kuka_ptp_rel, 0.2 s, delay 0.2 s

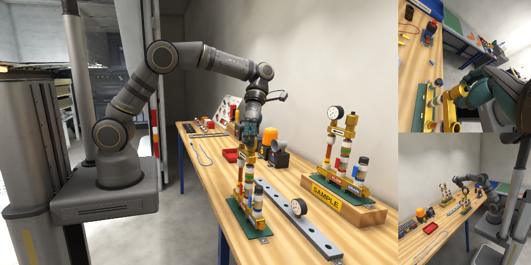R joints 10 29 10 77 -32 100 134, 461 -107 262, 0 0 -100, -67 -75 0, 29, tips 12 18 104, 20 61 106, 5 60 106. Torso joints 586. Base. Camera 188 -637 447, 20 94 -27, 98 -21 -1

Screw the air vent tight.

PTP_REL {A1 2.88, A2 -9.16, A3 0.70, A4 11.48, A5 -1.94, A6 -17.07, A7 -17.92}
GRIP(40.3)
SET_thumb({thumb_x 0.9, thumb_y -0.6, thumb_z 0.0})
